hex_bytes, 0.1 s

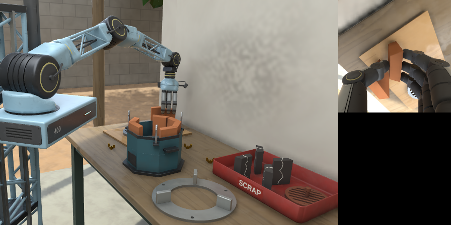R 18 466 1810, 0 100 -8, 3 -8 -100, 20, tips 0 -22 174, 30 22 177, 0 22 177, -30 22 177. Base. Camera 576, 1 26 97, 100 -5 0

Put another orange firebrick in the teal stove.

7E984F7817FD809778F69800800800800800800800800800800800800800800800
